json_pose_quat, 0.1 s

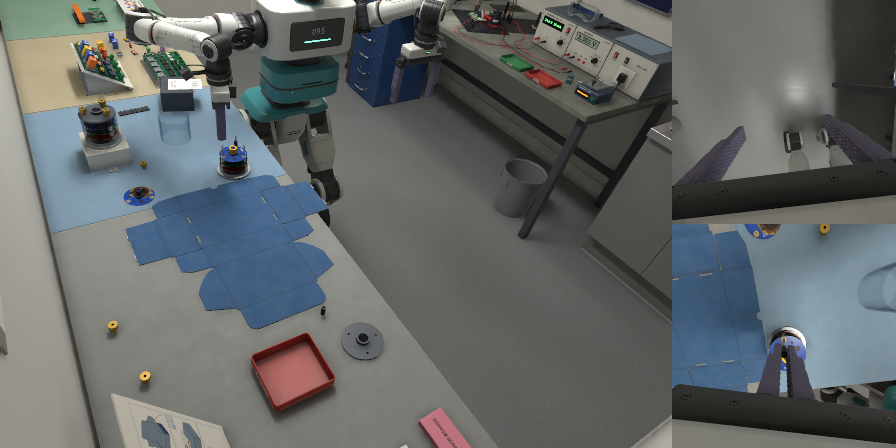R 359 -424 144, 0 0 -100, -96 28 0, 9. L 490 155 235, 0 0 -100, 0 -100 0, 128. Base. Camera 1524 -829 948, -59 44 -68, 51 86 11
{"right": {"position": [0.359, -0.424, 0.144], "rotation": [0.000, -0.601, 0.799, 0.000], "gripper": 0.009}, "left": {"position": [0.490, 0.155, 0.235], "rotation": [0.000, 1.000, 0.000, 0.000], "gripper": 0.128}, "base": [0.000, 0.000, 0.000]}

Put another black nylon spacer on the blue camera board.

{"right": {"position": [0.360, -0.423, 0.141], "gripper": 0.000}, "left": {"position": [0.491, 0.155, 0.235]}}
